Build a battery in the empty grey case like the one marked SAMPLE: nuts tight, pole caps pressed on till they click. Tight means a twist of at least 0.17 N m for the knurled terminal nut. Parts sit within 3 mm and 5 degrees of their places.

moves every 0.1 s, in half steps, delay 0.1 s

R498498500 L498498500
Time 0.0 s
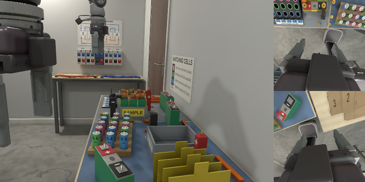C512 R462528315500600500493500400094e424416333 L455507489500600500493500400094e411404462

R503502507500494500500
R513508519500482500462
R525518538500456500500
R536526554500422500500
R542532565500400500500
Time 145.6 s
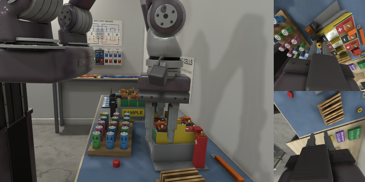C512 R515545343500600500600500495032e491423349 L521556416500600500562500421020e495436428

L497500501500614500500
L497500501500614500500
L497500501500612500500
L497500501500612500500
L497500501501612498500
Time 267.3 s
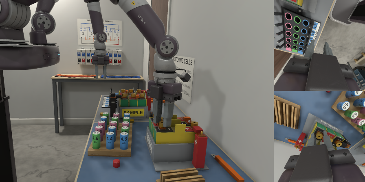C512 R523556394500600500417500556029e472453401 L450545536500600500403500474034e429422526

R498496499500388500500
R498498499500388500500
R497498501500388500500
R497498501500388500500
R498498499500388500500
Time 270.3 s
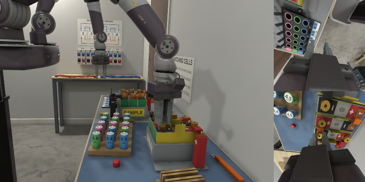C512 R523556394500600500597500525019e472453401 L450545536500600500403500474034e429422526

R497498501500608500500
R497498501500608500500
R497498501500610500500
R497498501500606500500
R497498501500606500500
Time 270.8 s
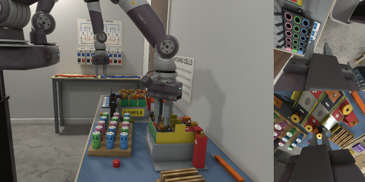C512 R523556394501600500572500431019e472453401 L450545536500600500403500474034e428422526

R497498501500610500500
R497498501500608500500
R497498501500608500500
R497498501502610501500
R497498501502608501500
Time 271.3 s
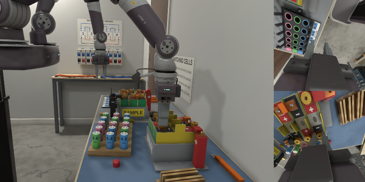C512 R524556394500600500479500402019e472453401 L450545536500600500403500474034e428422526

R497498501500602500500
R497498501500564500500
hold
hold
R497498501500502500500
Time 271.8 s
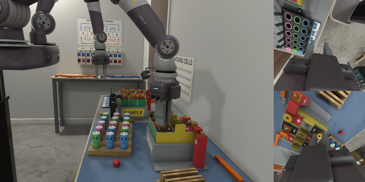C512 R523556393500600500436500423019e472453401 L450545536500600500403500474034e429422526

hold
hold
R497498501500536500500
R497498501500566500500
R497498501500550500500
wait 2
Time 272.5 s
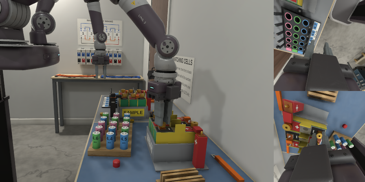C512 R523556394500600500416500446020e472453401 L450545536500600500403500474034e429422526

hold
R497498501500520500500
R497498501500536500510
R498498499500528500500
hold
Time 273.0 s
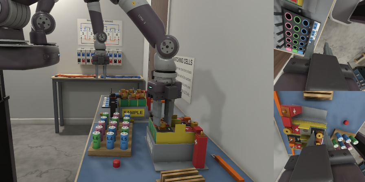C512 R523556394500600500408500461030e472453401 L450545536500600500403500474034e429422526

hold
hold
R497482503 L493498512500498500500
R492466509500494500500 L485498529500492500500
R479458528500472500500 L474500550500480500500
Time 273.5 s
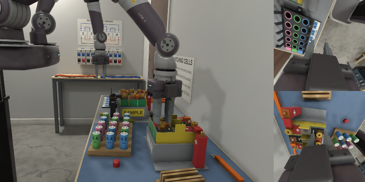C512 R523553394500600500408500460030e471450402 L449545538500600500404500471034e428422528

R465460550502446501500 L464500572500468500500
R448474574502420501500 L458498586500462500500
R437488590501404503500 L457500588500460500500
R431496599502396505500 L463500580502464501500
R429500602502392505500 L470500563502472501500
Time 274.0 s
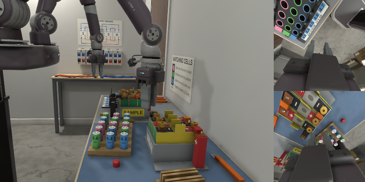C512 R509547415499600500460500408030e465438413 L439545560501600499418500442034e420424541

R429500598502392505500 L479498543502484501500
R427500597500392504500 L485498524502492501500
R429498598500394504500 L492498509
R431498599500392504500
R429500598500392504500 L498498499
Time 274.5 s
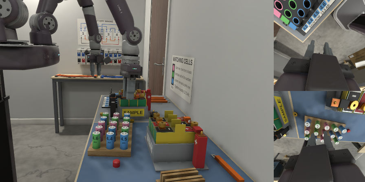C512 R491547442496600496555499417030e456433431 L436545566500600500423500436034e418424545

R431500599498392504500
R432498597498394504500
R431500599498392504500
R432500597499394502500
R434500598499394502500
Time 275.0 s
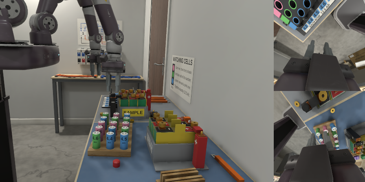C512 R473547469501600491600499502030e445432450 L436545567500600500423500436034e418424545

R437502595497396501500
R442510588498406499500
R453526569500426500500
R467544547502448501500
R482572523502472501500
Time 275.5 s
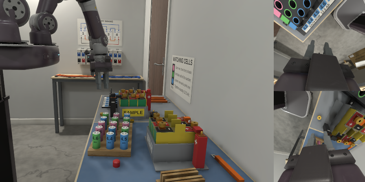C512 R460553490508599492571500570030e435437464 L436545567500600500423500436034e418424545

R492594509
R497596501
R498586499
R498562499
R497538497
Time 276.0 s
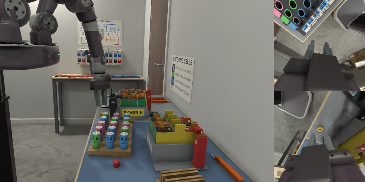C512 R459575491507599492568501573030e438456471 L436545567500600500423500436034e418424545

R499516497
R499504497
hold
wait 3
R500498496
hold
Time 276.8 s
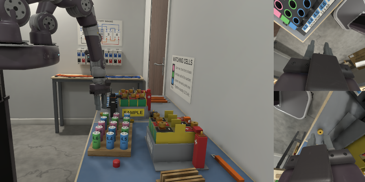C512 R459578491508599493568500573030e438458471 L436545566500600500423500436034e418424545

hold
hold
R500512500
R503526503
R503530503
R500524500
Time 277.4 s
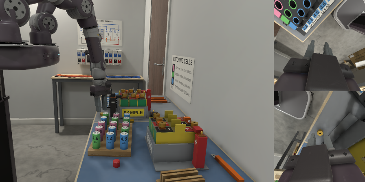C512 R460582492508599492568500573030e439463472 L436545566500600500423500436034e418424545

R499512497
hold
hold
R498498499500500500470
hold
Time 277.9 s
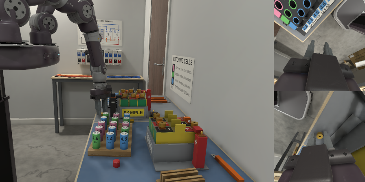C512 R460584492508599493568500573029e439464472 L436545566500600500423500436034e418424545

hold
hold
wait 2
R501480498
R501456498
R499424497
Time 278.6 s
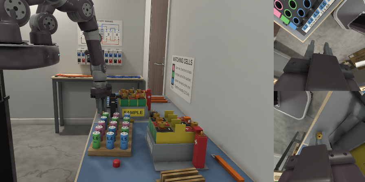C512 R460580492508599493568500573020e439460471 L436545567500600500423500436034e418424545

R498396499500500500500
R499382497
R501382494
R512398481500498500500
R527424464499496502500
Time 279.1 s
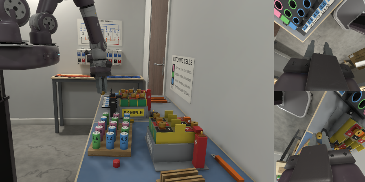C512 R461551490508599494568499574020e435436463 L436545566500600500423500436034e418424545

R550454441497490501500
R568480418498488499500
R577494407500486500500
R581496404498486499500
R579498403499486497500
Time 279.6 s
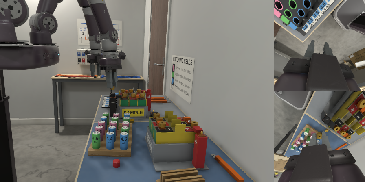C512 R479545470508600494559500581020e445430449 L436545566500600500423500436034e418424545

R579500403499486497500
R582498402498484499500
R582498402498484499500
R582500401499486497500
R582500402499486497500
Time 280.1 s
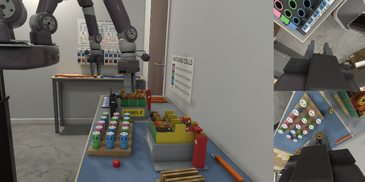C512 R501545444509600496548500588020e458432433 L436545566500600500423500436034e418424545

R582498402499486497500
R579498403499486497500
R571500413498486499500
R560500426498488499500
R543500447
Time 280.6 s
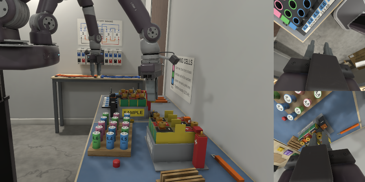C512 R521545420509600497536500593020e467439418 L436545566500600500423500436034e418424545

R525498467
R512498483499498497500
hold
R498500499500500500500
hold
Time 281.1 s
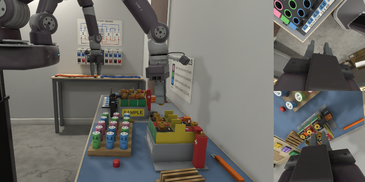C512 R525545415510599496535500594020e468441415 L436545566500600500423500436034e418424545

hold
B501500500
B509500500
R498498499 B523499500
B535498500
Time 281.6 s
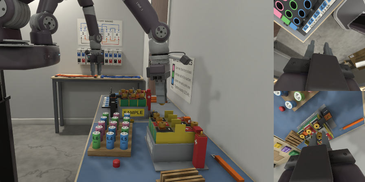C512 R527544416511599496535500594020e473441416 L439545567501600500423501436034e422424545

B541498500
B537499500
B526499500
hold
hold
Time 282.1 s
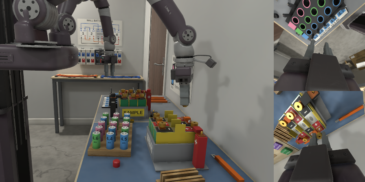C512 R546546418509600496535500594020e488440418 L458545569499600500423499436034e438424547

hold
hold
hold
hold
hold
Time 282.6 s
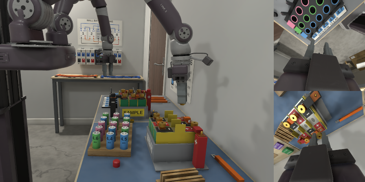C512 R545545418510599496535500594020e488441417 L456545569500600500423500436034e438425547

hold
hold
hold
R507506499
R513512499
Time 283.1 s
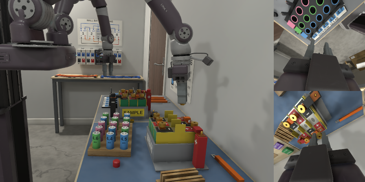C512 R545546418510599496535500594020e488442417 L456545568500600500423500436034e437424547

R512512498
R507510499
R503504499
hold
hold
